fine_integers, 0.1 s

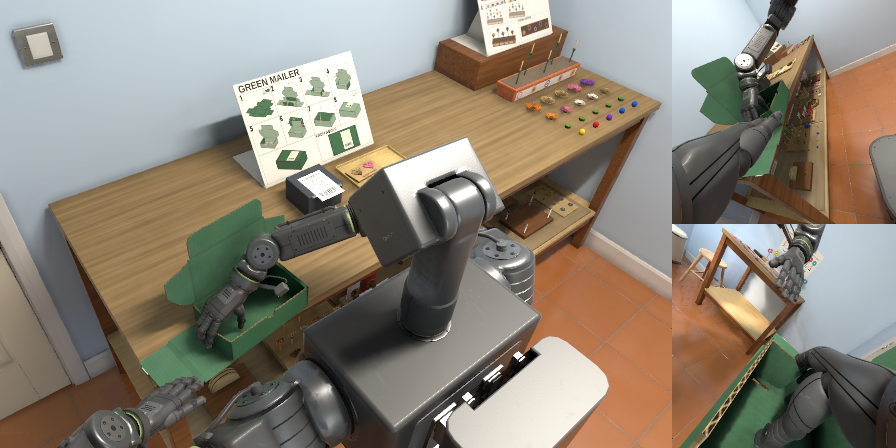R 464 95 828, -2 15 -99, -10 98 15, 71, tips 13 -3 104, 18 81 106, 3 81 105, -10 82 102, -23 81 89. L 301 273 871, -5 -17 -98, -58 81 -11, 25, tips 47 -87 62, 22 -121 81, 4 -129 85, -15 -121 82, -33 -102 74. Base. Camera -186 364 1770, 56 -48 -67, -62 -79 5
46390,9543,82768,1552,-31132,-2367,7143,1273,-288,10435,1769,8122,10555,346,8110,10509,-1029,8175,10190,-2273,8088,8938,30088,27337,87094,9199,-28924,2252,2472,4693,-8741,6226,2233,-12081,8096,383,-12867,8517,-1515,-12140,8206,-3284,-10174,7364,0,0,0

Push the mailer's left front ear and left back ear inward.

46380,9344,81207,1519,-31180,-2356,6211,1273,512,10535,1769,7820,10555,346,7910,10509,-1029,7575,10190,-2373,7988,8938,30095,27387,87094,9182,-28918,2226,2491,4671,-8752,6232,2228,-12087,8089,383,-12904,8484,-1521,-12141,8204,-3352,-10385,7053,-13,4,1
